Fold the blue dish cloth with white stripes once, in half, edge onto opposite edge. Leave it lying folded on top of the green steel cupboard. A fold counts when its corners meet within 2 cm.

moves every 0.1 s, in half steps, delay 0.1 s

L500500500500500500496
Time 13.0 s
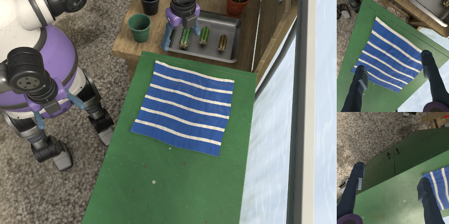C564 R427675333500600500584500554100e351633310 L508670397500600500584500554100e479623471

L496502491500498500500
L490508474498496498489
L483514451497492497500
L476518432497488495490
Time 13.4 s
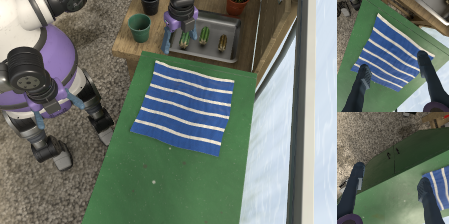C564 R427675333500600500584500554100e351633310 L506672391501600499582500557088e479621467

L472522420494486493500
L471526416492486494488
L470528414492484494500
L470530414492482492487e501486432
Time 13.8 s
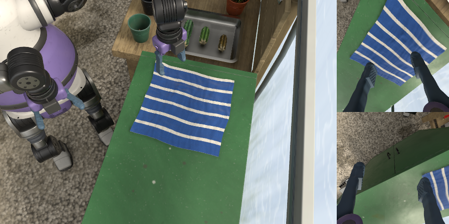C564 R427675333500600500584500554100e351633310 L500677373507600496575498566066e478614453

L470534414492482492500e514508435
L471536416492480492485e522522435
L471540418490478490500e524530435
L474544420490476490488e522534435
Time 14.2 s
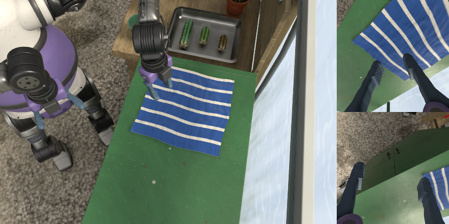C564 R427675333500600500584500554100e351633310 L494684356514599493566496575039e481616441

L475550426489476488500e514530433
L478556431487474487500e508528435
L483558444487472487500e501522440
L489558459489472488500e501524449
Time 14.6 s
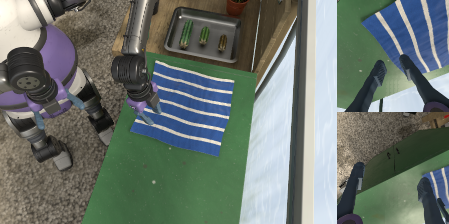C564 R427675333500600500584500554100e351633310 L488698340526596489547498588028e483623423

L492554473490478490500e506528462
L496548484492488494500
L499532494
L500512500500498500500
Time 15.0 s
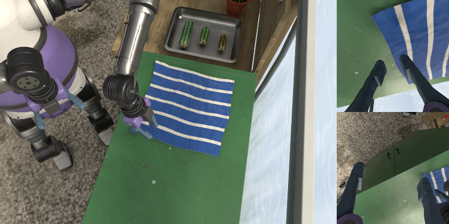C564 R427675333500600500584500554100e351632310 L487708335532594487538500593028e484628416

hold
L500500500
hold
L500508500
L500520500
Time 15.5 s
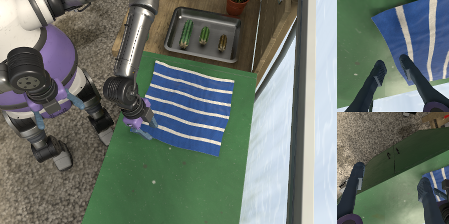C564 R427675333500600500584500554100e351633310 L487708335532594487537500593028e484628416

L502528500
L502528500
L500526500
L498524500
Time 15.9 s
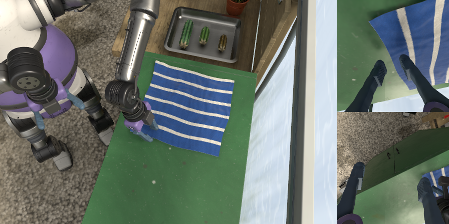C564 R427675333500600500584500554100e351633310 L487713335532594488537500593028e484630414

L500516500
hold
hold
L500500500
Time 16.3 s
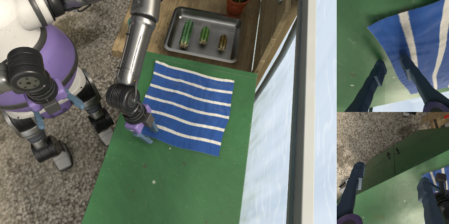C564 R427675333500600500584500554100e351632310 L487717335532594487537500593028e485631413

L500506500
L500510500
hold
hold
hold
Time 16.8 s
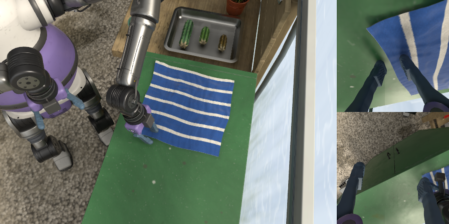C564 R427675333500600500584500554100e351632310 L487718335532594487537500593028e485631413

hold
L501504504500500500494
L502506508500500500487
L504506509
L504504507498500500494
L504504507
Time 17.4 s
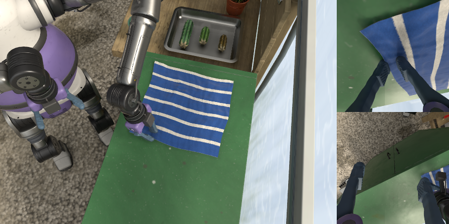C564 R427675333500600500584500554100e351633310 L488718337532594487537500593010e485631415

L504504507500500500495
L504504509
L504502507
L503502505
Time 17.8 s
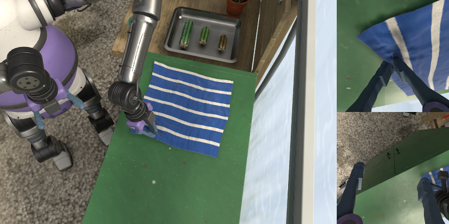C564 R427675333500600500584500554100e351633310 L488718338532594487537500593001e486631416

hold
hold
hold
L507490503
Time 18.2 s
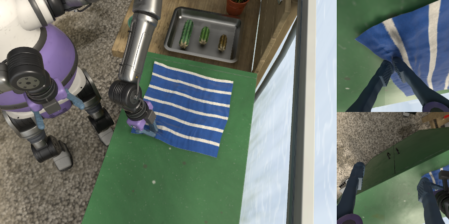C564 R427675333500600500584500554100e351633310 L488718339532594487537500593001e486631416

L515474505498500502500
L523456509495500503500
L526444515495500503500
L532434522493500504500
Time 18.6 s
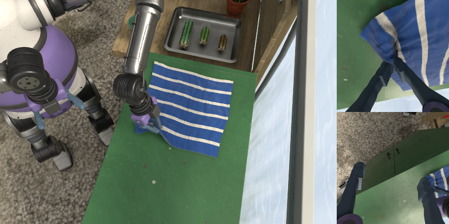C564 R427675333500600500584500554100e351633310 L492712340530594485537503593001e487630421

L537432528493500504500
L540438540493500504500e511506573
L540444550493500504500e512514579
L540450559493500504500
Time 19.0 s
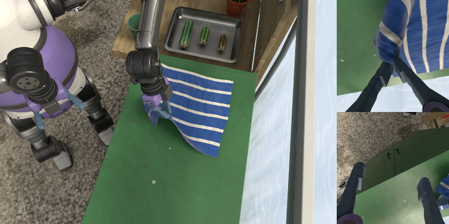C564 R427675333500600500584500554100e351633310 L500697348527594479537510592001e489629435

L537458563493500504500
L534466568495500505500
L531472573495500505500
L522484579493500504500
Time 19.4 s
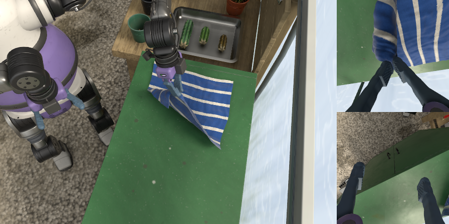C564 R427675333500600500584500554100e351632310 L509688365523594473537517591001e490637459

L517498582493500504500
L508512582495500503500
L501528578495500505500
L493546569495500505500
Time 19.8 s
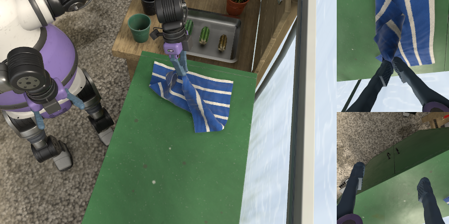C564 R427675333500600500584500554100e351632310 L511689380521593468537523590001e489650474

L487558560495498503500
L483566551495498503500e467616542
L481570543495500505500e459600538
L481572533e462576529
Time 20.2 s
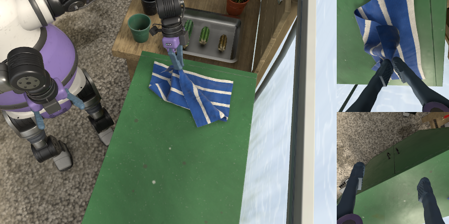C564 R427675333500600500584500554100e351632310 L508702393518591463536529589001e484677486

L483566522500500500500e466556522
L489554515e473536518
L494540510
L497522503
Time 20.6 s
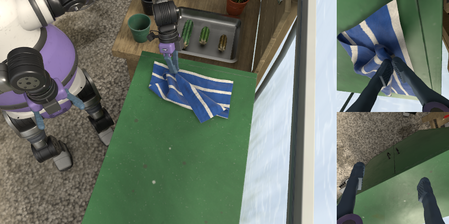C564 R427675333500600500584500554100e351633310 L505715398517591463536529589001e476691491

L498506500500500500511
L501500504
L502498510500500502527
L505496513
